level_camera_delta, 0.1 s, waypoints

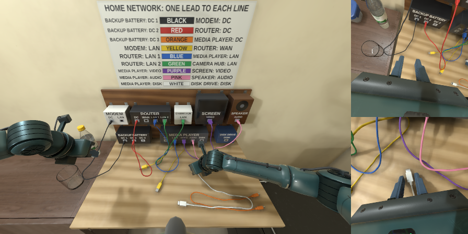R 101 567 375, -21 87 45, 90 0 44, 27. L -318 371 299, 0 87 49, 100 0 1, 30. Base. Head 0 34. Camera 589, 0 56 83, 100 0 0

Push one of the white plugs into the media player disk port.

R500509500 B500500500 E500498
